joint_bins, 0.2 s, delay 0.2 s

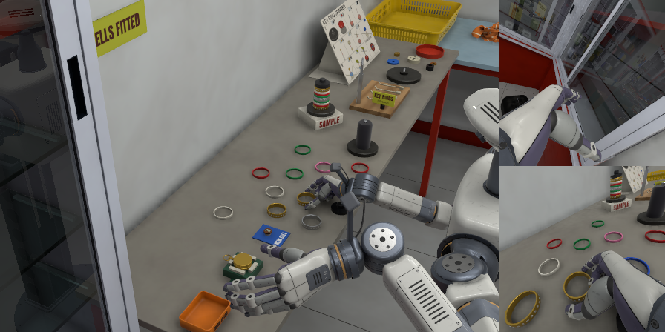R joints 10 28 -16 114 -9 -72 107, 597 -282 12, 67 30 -68, 42 -91 1, 48, tips 17 3 124, 15 89 125, 6 43 74, -10 40 66, -21 39 59. L joints 76 119 -38 142 -122 76 -34, 378 484 432, 95 -1 -31, -1 -100 0, 96, tips 15 12 123, 21 -106 124, 4 -106 125, -13 -107 122, -28 -104 102. Torso joints 668. Base. Camera 7 1139 1127, 41 -73 -54, -87 -49 -1

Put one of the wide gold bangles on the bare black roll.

128 128 128 128 128 128 128 61 128 131 128 128 125 128 128 128 126 128 128 127 128 128 127 128 128 128 128 128 128 128 255 128 128 128 128 128 128 128 128 128 128 128 128 128 128 128 128 128 128 128
